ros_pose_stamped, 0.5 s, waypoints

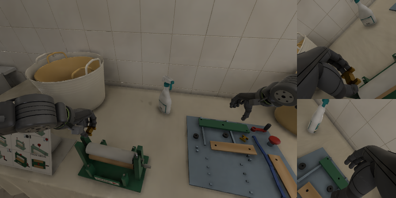R 497 -402 279, 0 0 -100, 100 0 0, 59, tips 13 3 104, 18 75 106, 3 75 106, -11 76 102, -23 77 91. L 448 180 281, 1 0 -100, -96 28 0, 29, tips 13 -17 104, 17 -59 106, 3 -59 105, -10 -53 103, -23 -54 92. Base. Camera 138 -7 661, 77 -6 -63, -7 -100 0
right_pose: {position: {x: 0.4966, y: -0.4020, z: 0.2792}, orientation: {x: -0.707, y: -0.707, z: -0.001, w: 0.001}}
right_gripper: {position: 0.0592}
right_thumb: {thumb_x: 0.0126, thumb_y: 0.0031, thumb_z: 0.1044}
right_index: {index_x: 0.0177, index_y: 0.0751, index_z: 0.1055}
right_middle: {middle_x: 0.0032, middle_y: 0.0747, middle_z: 0.1056}
right_ring: {ring_x: -0.0107, ring_y: 0.0760, ring_z: 0.1024}
right_little: {little_x: -0.0233, little_y: 0.0766, little_z: 0.0911}
left_pose: {position: {x: 0.4477, y: 0.1797, z: 0.2810}, orientation: {x: -0.601, y: 0.800, z: -0.002, w: 0.002}}
left_gripper: {position: 0.0291}
left_thumb: {thumb_x: 0.0126, thumb_y: -0.0174, thumb_z: 0.1044}
left_index: {index_x: 0.0174, index_y: -0.0589, index_z: 0.1058}
left_middle: {middle_x: 0.0035, middle_y: -0.0593, middle_z: 0.1055}
left_ring: {ring_x: -0.0102, ring_y: -0.0530, ring_z: 0.1026}
left_little: {little_x: -0.0226, little_y: -0.0541, little_z: 0.0918}
base: {forward: 0.0000, left: 0.0000, turn_left: 0.000}

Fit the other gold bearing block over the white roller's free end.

right_pose: {position: {x: 0.5093, y: -0.4624, z: 0.2253}, orientation: {x: -0.826, y: -0.564, z: -0.001, w: -0.002}}
right_gripper: {position: 0.0386}
right_thumb: {thumb_x: 0.0127, thumb_y: 0.0179, thumb_z: 0.1034}
right_index: {index_x: 0.0176, index_y: 0.0660, index_z: 0.1045}
right_middle: {middle_x: 0.0032, middle_y: 0.0667, middle_z: 0.1046}
right_ring: {ring_x: -0.0107, ring_y: 0.0690, ring_z: 0.1024}
right_little: {little_x: -0.0227, little_y: 0.0698, little_z: 0.0917}
left_pose: {position: {x: 0.4478, y: 0.1799, z: 0.2812}, orientation: {x: -0.601, y: 0.800, z: -0.002, w: 0.002}}
left_gripper: {position: 0.0145}
left_thumb: {thumb_x: 0.0133, thumb_y: -0.0312, thumb_z: 0.1014}
left_index: {index_x: 0.0178, index_y: -0.0505, index_z: 0.1033}
left_middle: {middle_x: 0.0036, middle_y: -0.0543, middle_z: 0.1037}
left_ring: {ring_x: -0.0103, ring_y: -0.0538, ring_z: 0.1026}
base: {forward: -0.0001, left: -0.0002, turn_left: 0.000}
